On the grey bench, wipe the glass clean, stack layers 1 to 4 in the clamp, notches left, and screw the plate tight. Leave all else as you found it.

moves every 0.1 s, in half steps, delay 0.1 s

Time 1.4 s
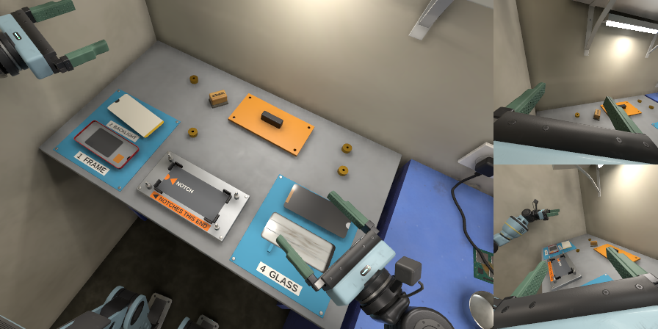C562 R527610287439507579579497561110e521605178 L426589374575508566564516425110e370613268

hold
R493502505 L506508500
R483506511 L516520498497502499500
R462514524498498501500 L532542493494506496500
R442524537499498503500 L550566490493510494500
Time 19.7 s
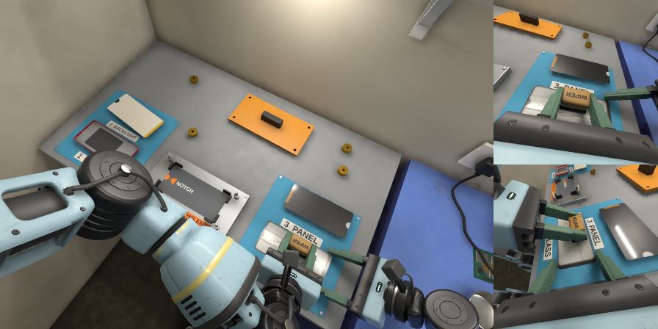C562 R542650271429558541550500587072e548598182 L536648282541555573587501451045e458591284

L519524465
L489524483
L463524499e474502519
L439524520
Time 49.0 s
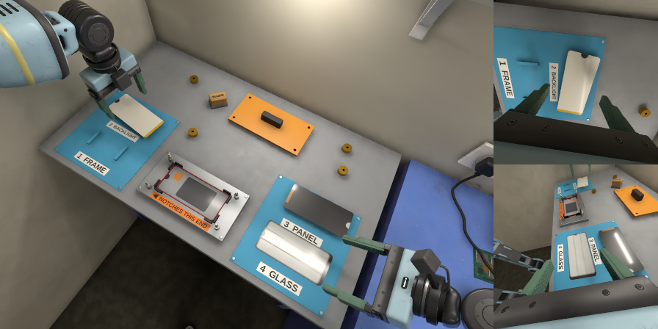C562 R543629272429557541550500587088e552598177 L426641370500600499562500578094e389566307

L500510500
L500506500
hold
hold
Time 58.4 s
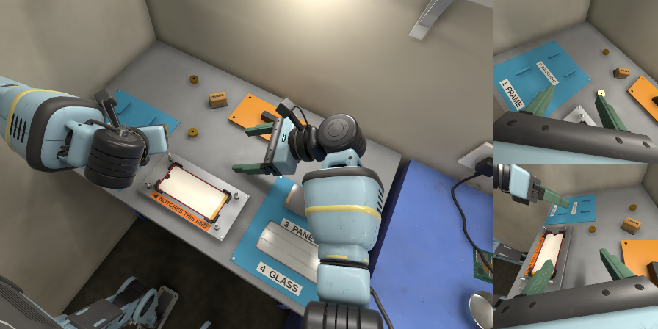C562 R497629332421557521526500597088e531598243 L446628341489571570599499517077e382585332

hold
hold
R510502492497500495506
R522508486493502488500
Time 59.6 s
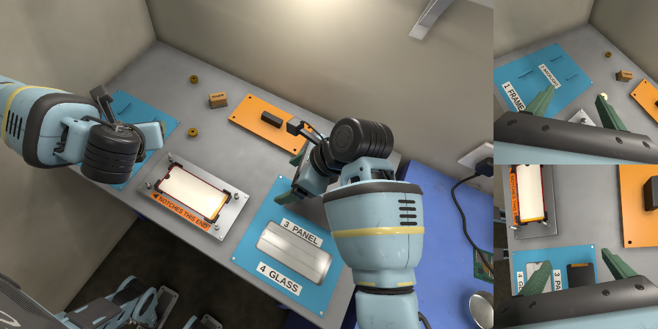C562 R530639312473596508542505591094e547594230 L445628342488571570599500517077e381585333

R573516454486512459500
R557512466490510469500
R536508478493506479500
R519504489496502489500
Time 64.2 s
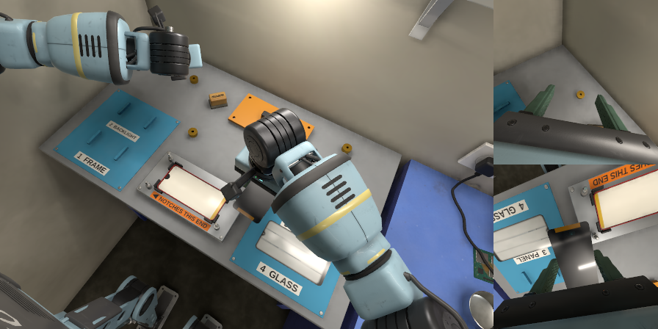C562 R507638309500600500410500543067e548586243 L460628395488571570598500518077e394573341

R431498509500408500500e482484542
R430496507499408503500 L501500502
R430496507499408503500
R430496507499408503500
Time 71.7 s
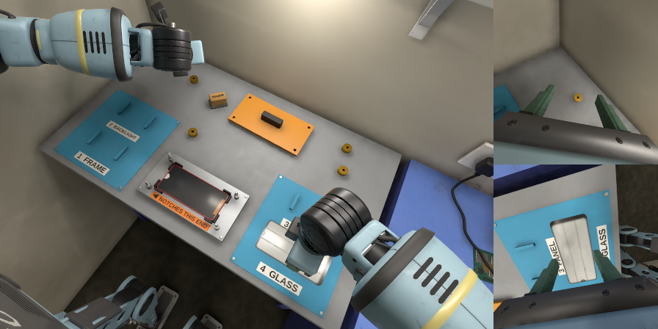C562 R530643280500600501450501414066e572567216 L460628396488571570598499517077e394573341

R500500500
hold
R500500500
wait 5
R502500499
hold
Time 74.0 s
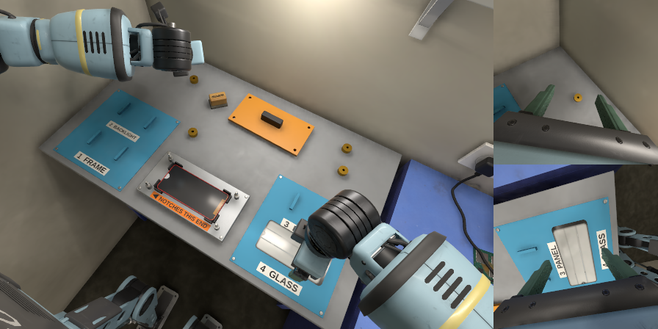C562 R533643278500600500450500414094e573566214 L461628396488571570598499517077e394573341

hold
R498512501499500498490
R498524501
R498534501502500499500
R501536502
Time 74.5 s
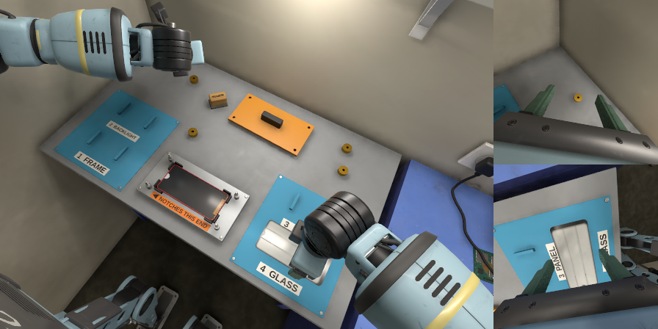C562 R532647278501600501450501414084e572568215 L461628396488571570598500517077e394573341

R501528502
R501518502
hold
R500504500
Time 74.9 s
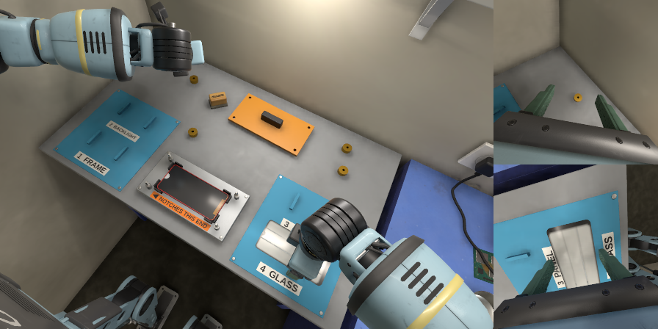C562 R532652278500600501450501414084e571570215 L461628396488571570598499517077e394573341

R500500500
R500500500500500500482
hold
hold
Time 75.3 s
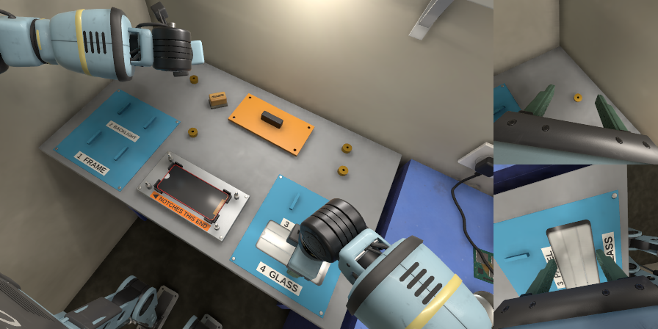C562 R532652279500600501450501414072e571570215 L461628396488571570598500517077e394573341

hold
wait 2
R500482500
R497464502
R481448511
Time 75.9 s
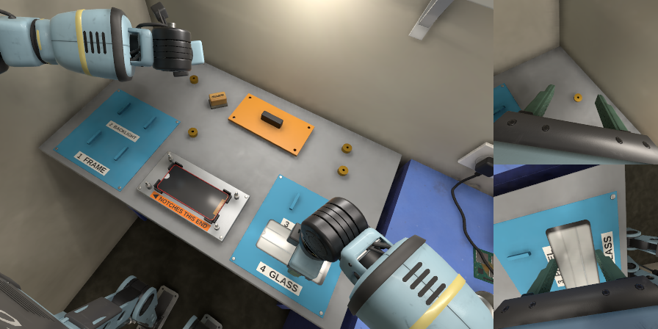C562 R532647279501600501450501414072e572569215 L461628396488571570598499517077e394573341

R460446522
R431460541
R408482552
R396492560497498499500e451530601
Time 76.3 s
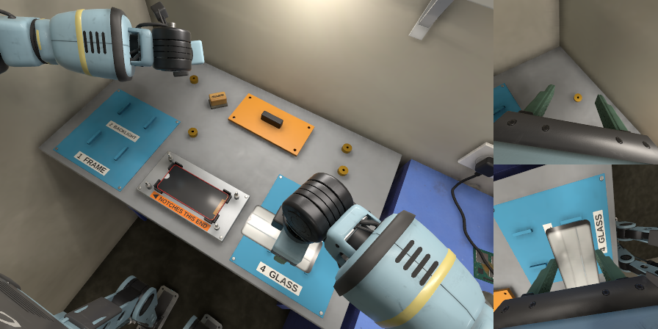C562 R519640286500600501450501414072e568572226 L461628396488571570598500517077e394573341

R393494562
R391494563
R391496563501500502500
R395496561
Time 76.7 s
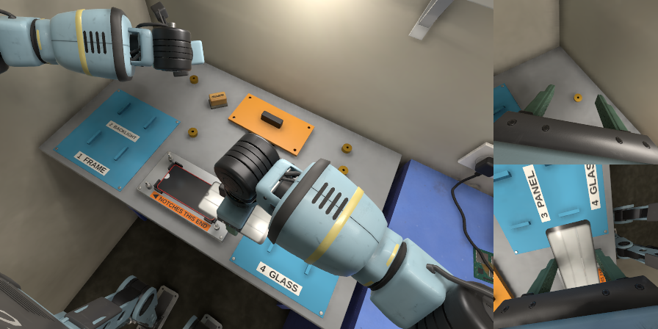C562 R495638300500600500450500413072e553578248 L461628396488571570598500517077e394573341

R400496558
R417502549
R440508536
R467514519
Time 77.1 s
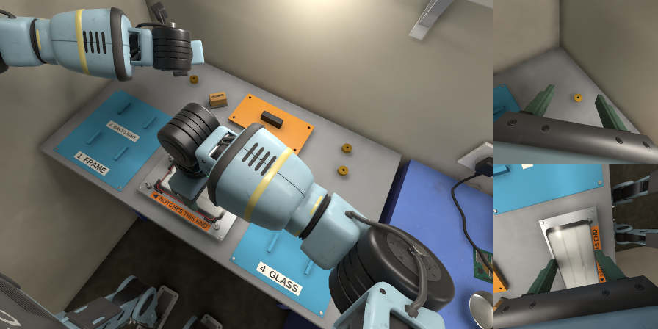C562 R476639311500600500450500413072e537580260 L460628396488571570598500517077e394573341

R488516507
R498514501
R500508500498498501500
hold
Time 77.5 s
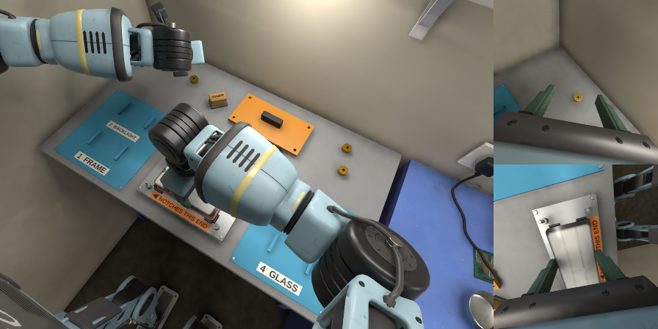C562 R475641311500600500451500413072e535581261 L461628396488571570598500517077e394573341

hold
hold
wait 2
R499510503503502501500
R496518505504502503500
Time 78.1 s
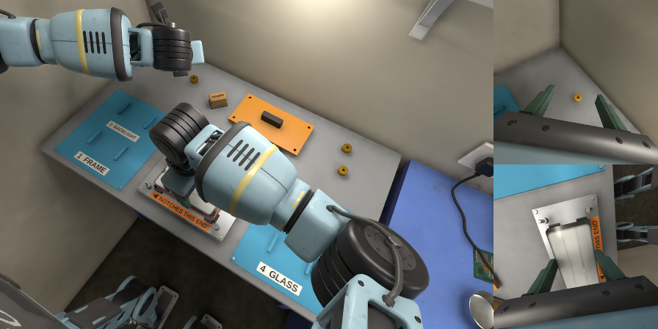C562 R475643311499600501450500413072e535581261 L461628396488571570598499517077e394573341

R497526504504502503500
R499528503e498504497
R500526500
R500518500500500500510
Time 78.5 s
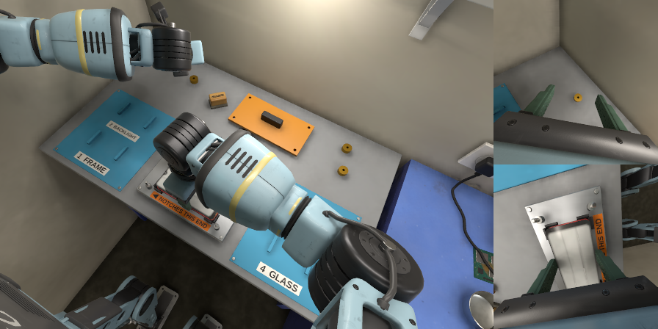C562 R475647312499600502450501414072e534583260 L461628396488571570598499517077e394573341

R499510498
hold
hold
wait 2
R500484500 L514502492500506500509
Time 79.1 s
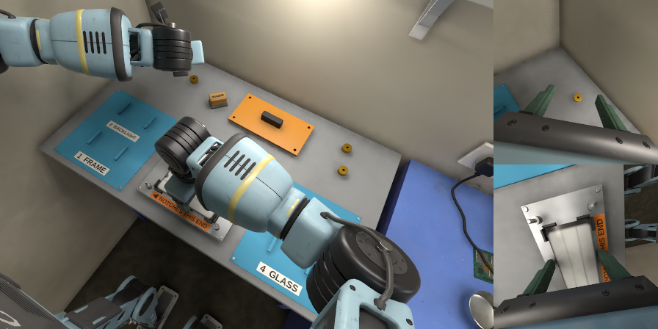C562 R475649312499600502450501413082e534583260 L461628396488571570598500517077e394573341

R503464498 L530504481499512498500
R519450480 L557508463499520498500
R539446460499498498500 L581512448501530497500
R559454437 L599516435503536496500
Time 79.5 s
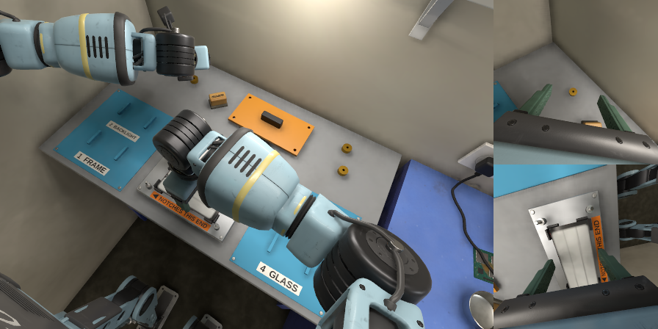C562 R479639307499600502450501413082e541580257 L472630389500571570600498503086e398575340

R574464420496500497500 L605516430505540497500
R583470410 L609516429508540498500
R581470411496500497500 L609514429510540497500
R573472418496500497500 L609514428511540496500
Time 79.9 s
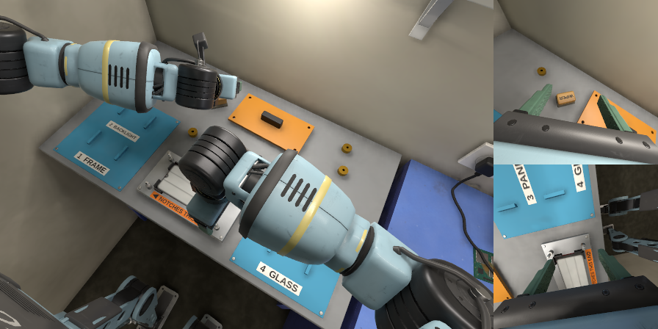C562 R494633292500600501450501413082e558576242 L493633376519568571597497477086e409578336

R560478432e553468436 L605514430514538497500
R541486454498500497500 L594512438514532497500
R523492476 L574508452514526497500
R510496490 L547506469510518497500
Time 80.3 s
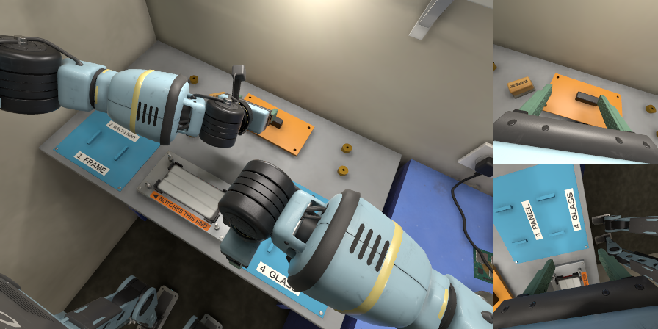C562 R505629279502600500450501413082e566571232 L516636361540559570587499450086e420580329

L523502485
L510500494502504499500
hold
L502502499
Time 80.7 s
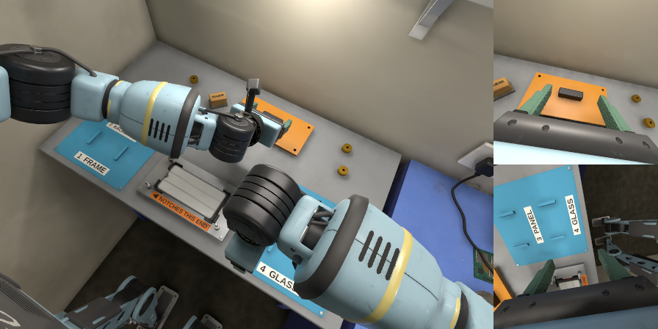C562 R506628279502600499450500413082e566571231 L519636359544557569584500446086e422580328

hold
hold
hold
L503510510500500500488
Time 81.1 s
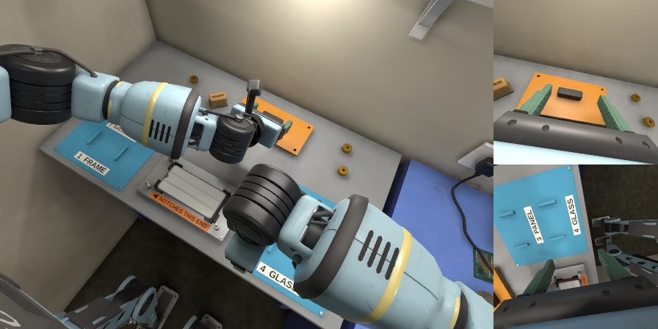C562 R506628279502600499450500413082e566571231 L519637359544557569584500446086e423580328

L505524520498500501500
L506534524499498503500
L507536526499498503500
L508536518
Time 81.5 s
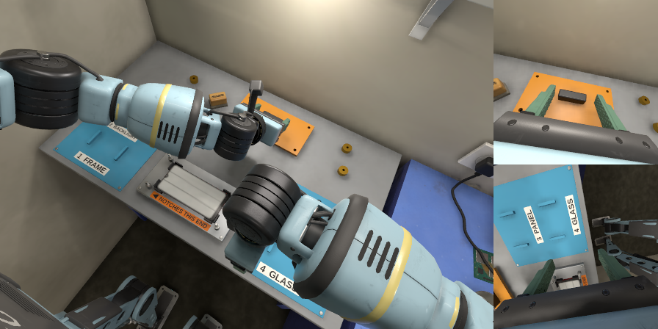C562 R506628279502600499450500413082e566571231 L521643364543558569585500447074e426581325

L505534513
L504528507
L504518507
L504510503
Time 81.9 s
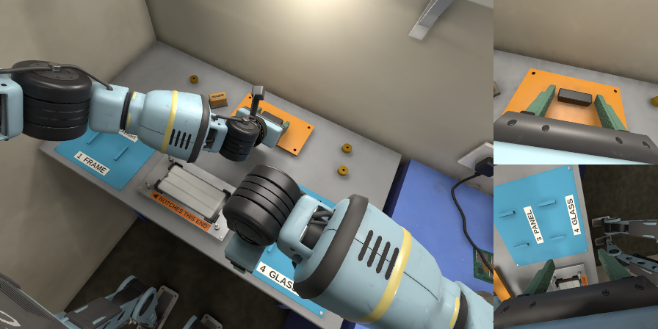C562 R506628279502600499450500413082e566571231 L522649366543558569585500447074e430582321

hold
hold
L500500500500500500474
hold
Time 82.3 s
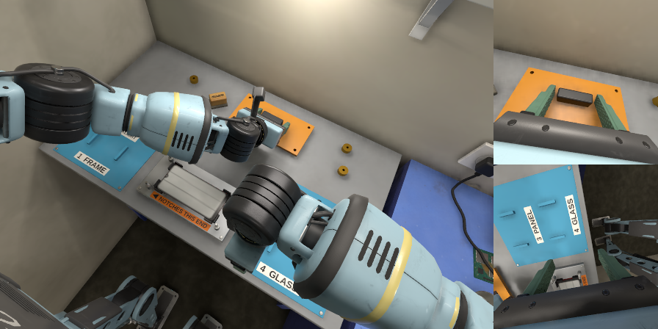C562 R506628279502600499450500413082e566571231 L522649366543558569585501447060e430583321

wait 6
L502498499
hold
hold
hold
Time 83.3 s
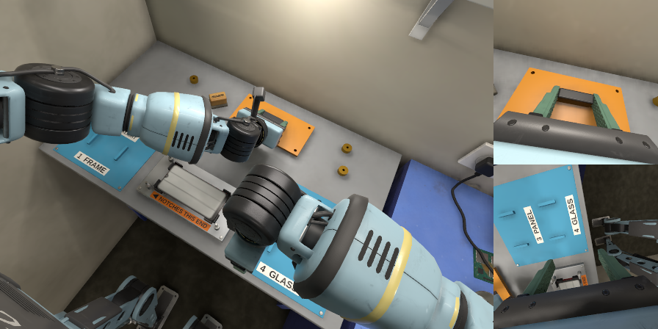C562 R506628279502600499450500413082e566571231 L522649366543558569585501447059e430583321

L500484500
L499464498
L492440493e474478540
L480430481
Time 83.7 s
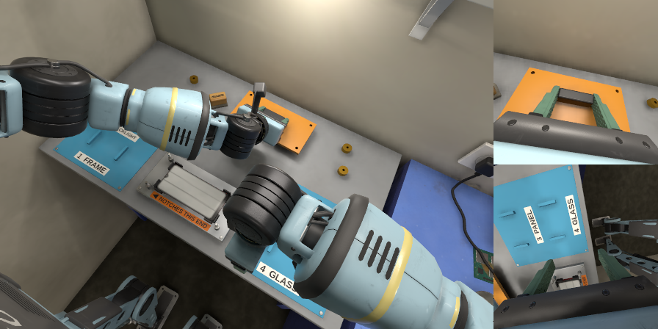C562 R506628279502600499450500413082e566571231 L521642365543558569585500447059e427580325

L460444458
L441466436
L428486421
L422494413502498499500
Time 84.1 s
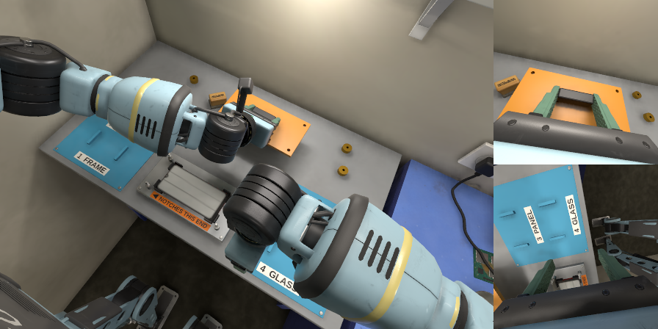C562 R506628279502600499450500413082e566571231 L510634353543559569585500447059e415581331

L420496410
L420496410
L420498410499498498500
L420498410
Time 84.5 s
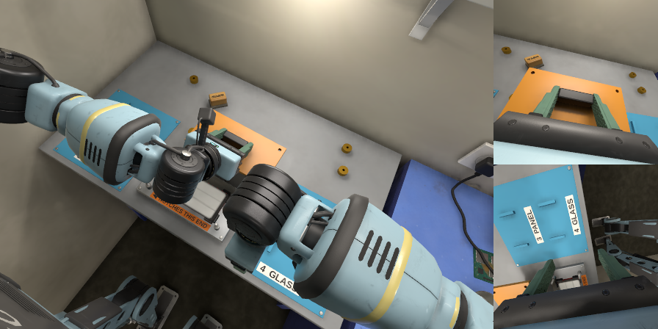C562 R506628279502600499450500413082e566571231 L491633331543558569585500448059e403586330

L420498410502498499500e465524483
L421496412e469524481
L421496412500498500500e470528475
L425500416e474530471
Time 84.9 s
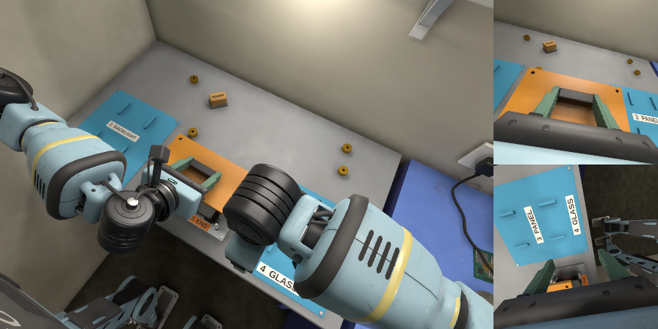C562 R506628279502600499450500413082e566571231 L476632314542558570586500448059e396592326

L440504433e480526472
L457512451e486520478
L477516472
L491516489
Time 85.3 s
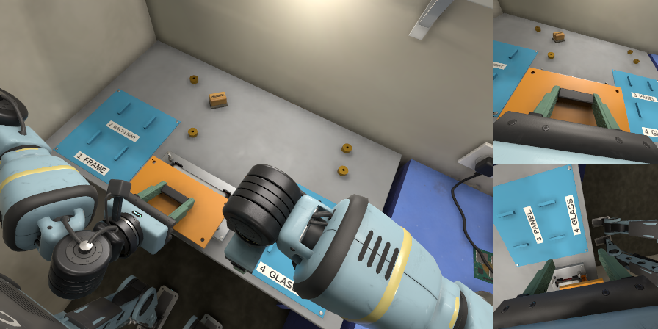C562 R506628279502600499450500413082e566571231 L467634303542558570586500449059e392596322

L499510498
L500506500
hold
hold
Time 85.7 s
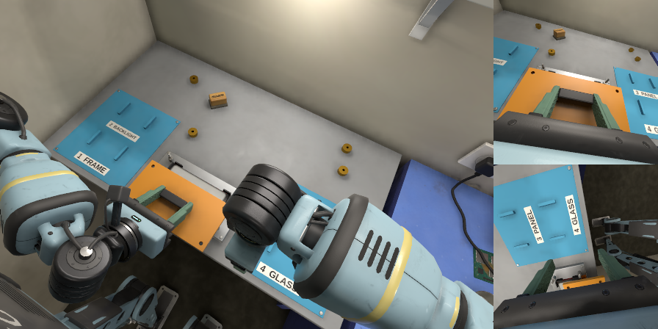C562 R506628279502600499450500413082e566571231 L467635303542558570586500449059e392597321

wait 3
L507500512
L516502528500498500500
L523502542
L529502548
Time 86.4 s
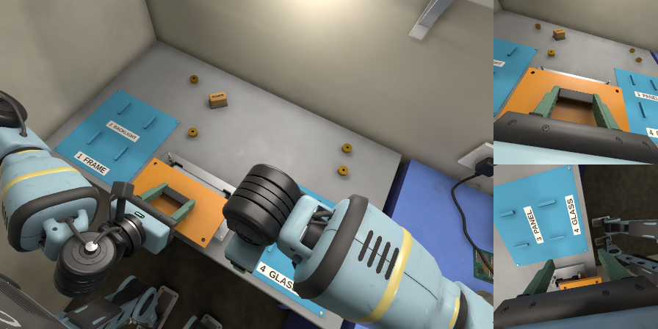C562 R506628279502600499450500413082e566571231 L470636309541558570586500450059e392595323

L523506537500500500500
L513510523
L505512509
L501512502
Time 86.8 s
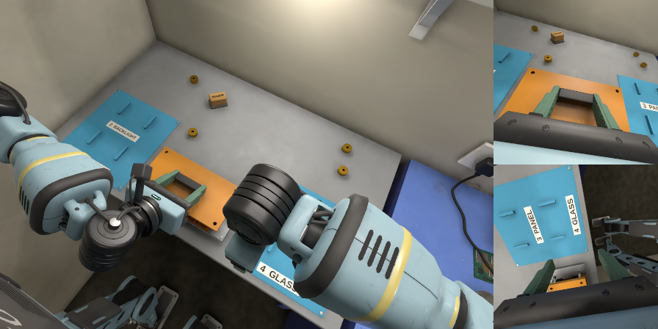C562 R506628279502600499450500413082e566571231 L473638314541558570586500450059e393593325

hold
hold
hold
L500510500
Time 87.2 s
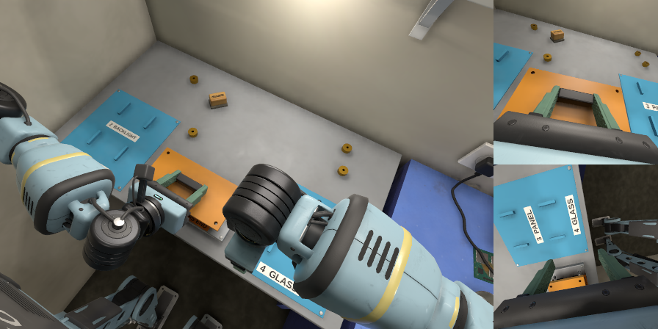C562 R506628279502600499450500413082e566571231 L473639314541558570586500450059e393594325

L500520500
L499522498
L500518500501500502518
hold
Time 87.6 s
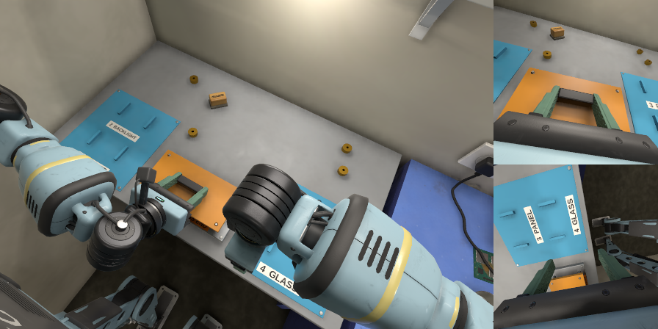C562 R506628279502600499450500413082e566571231 L473644315541558571586500450059e393595323

hold
L499502498
hold
hold
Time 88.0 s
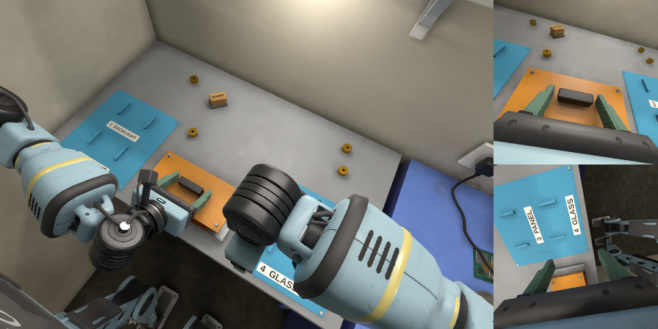C562 R506628279502600499450500413082e566571231 L473644314541558571586501450077e393595323

hold
R509502509501496497464 L500482500
R522506520501490490500 L500462500497500499500
R541510537503484480500 L502438503495496496500
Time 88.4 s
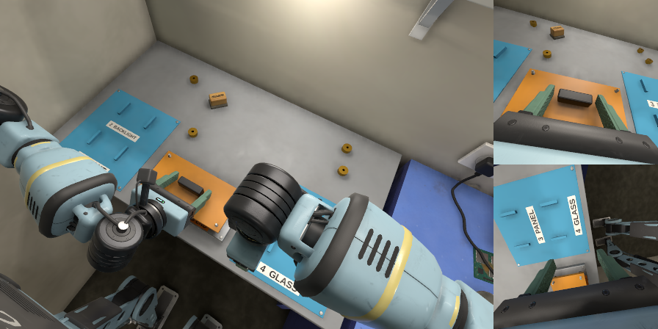C562 R508629280506600500453502412063e566571232 L473640314541559570586500450077e393594324

R557514553505476472500 L502424508492490486500e501482518
R573516569506468465500 L508436518479476466500
R582518578504466459500 L515460526464462449500
R586518580501466456500 L517482530454454439500
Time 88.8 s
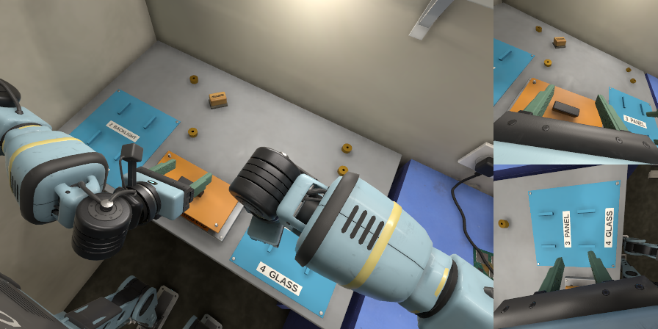C562 R525633297534594508479516404046e564567240 L475627318543560567590466472077e390593326

R588518584497464454500 L519492533451450433500
R588516584496466452500e476480555 L521496534448450433500
R587516582494468453500e471482555 L520498535449448434500
R583514579491470452500e468490553 L519498533448448435500
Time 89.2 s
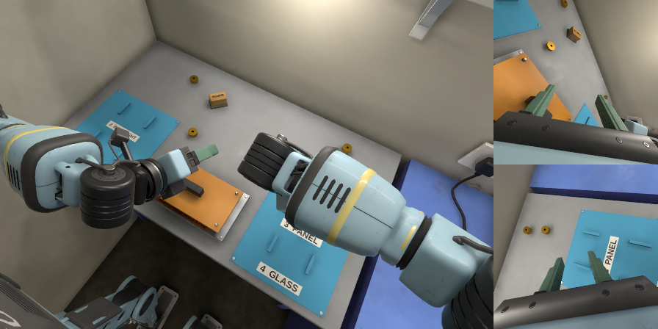C562 R542636312558580515505515401046e559563251 L479626325548562562568429518077e382598319

R579514575488472454500e461498549 L519498530444448437500
R566512564490478462500e462502542 L519498533443448440500
R551506550492484470500 L520496532443448440500
R531506531494490481500 L519500533442446441500e498524460
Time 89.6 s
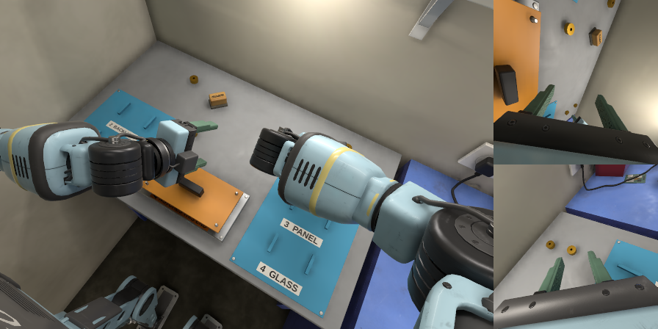C562 R556639326577561520524502403046e552564260 L483626332553563556515428567077e379603311

R515504515497496490500 L519498533440446442500e505522460
R506502506 L519498533439446445500
R502502503 L519496530440446446500
R501502502500498500500 L518498531438446447500
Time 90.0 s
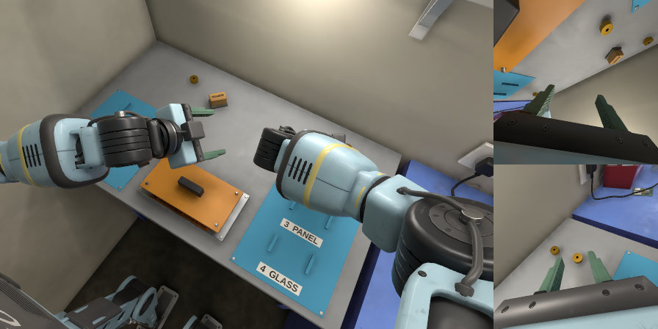C562 R558639329579558521526500403046e550564262 L488626339558564550459469586077e382608301

L519498533437448448500
L519498533435448449500
L519498533434446452500
L519498533432446453500
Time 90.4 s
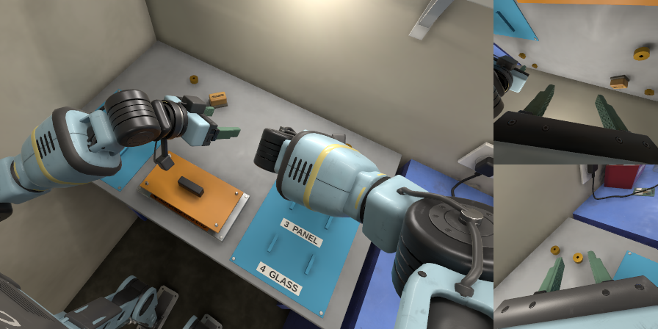C562 R558639329579558522527500404046e550564262 L492625347564564543426537556077e390612291

L520496532431446454500
L518498531430448457500e564500467
L518498531431448458500e565494473
L519498533429448459500e559492487
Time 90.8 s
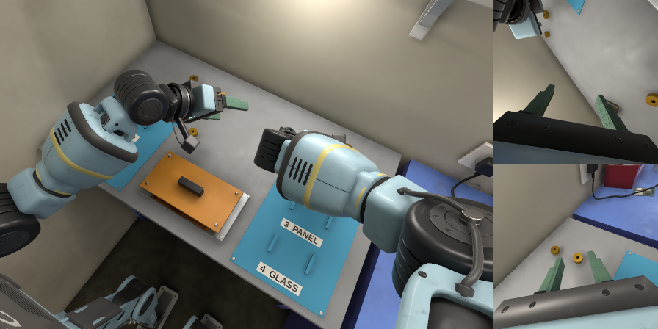C562 R558639329579558522527500404046e550564262 L497625354569563536434575496077e404612283

L520498532427448460500e549488505
L520498532427448463500e537488516
L520494532425448464500e530486525
L519498530423448465500e526486527
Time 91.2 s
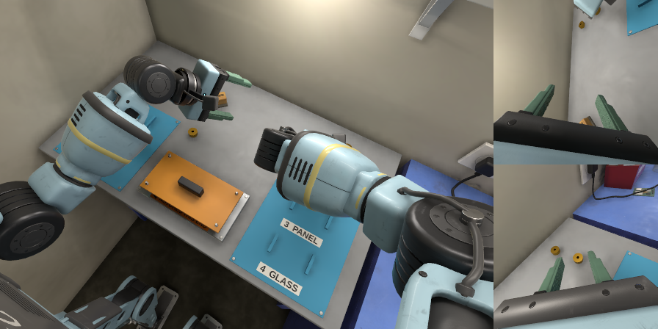C562 R558639329579558522527500404046e550564262 L501624361574561529469568434077e413609286

L519496533423450465500e528484526
L519496533422450468500e529482527
L519498530422452471500e522484531
L516504528431458475500e524484523
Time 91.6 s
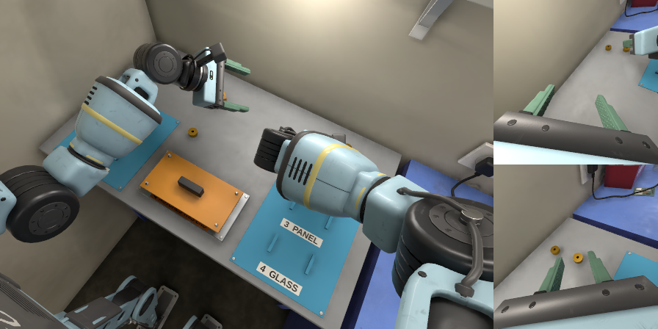C562 R558639329579558522527500404046e550564262 L505624367578559523507528404077e419606292

L513510523444466481500e519486517
L509514511466480489500e503494514
L503520505488492495500e491500509
Le490502503
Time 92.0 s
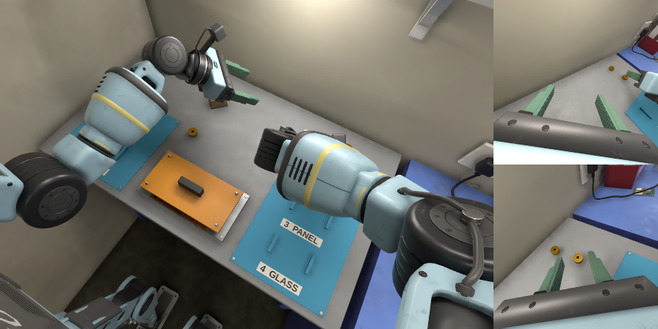C562 R558639329579558522527500404046e550564262 L507627370579557520525499403077e421604295

R500498500
L498502501
hold
R502502499502500499490 L500500500
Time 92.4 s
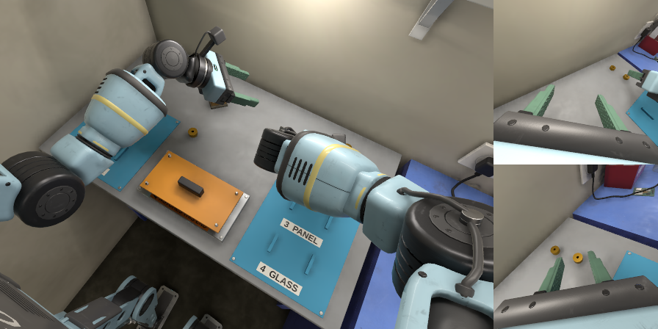C562 R558639329579558522527500404046e550564262 L506627370579557521525500403077e420604295

R508508502
R514518504
R519528505
R522534506500502500500
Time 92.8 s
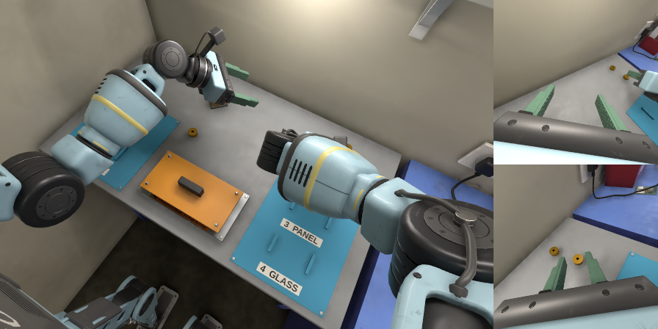C562 R561643329579557522527500404036e549566262 L506627370579557521525500403077e420604295

R521532504
R515526503
R510522501
R506516503
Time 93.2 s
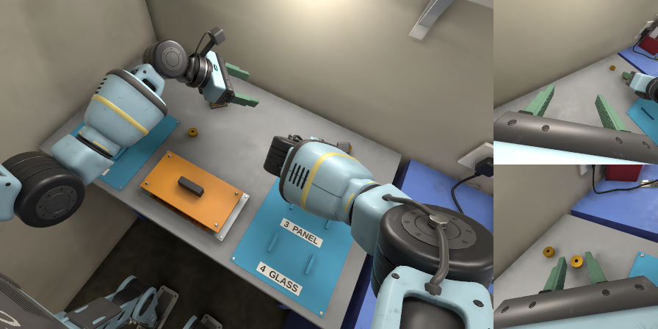C562 R565649330579557521526500403036e546570262 L506627370579557521525500403077e420604295

hold
hold
hold
R502500499500500500476
hold
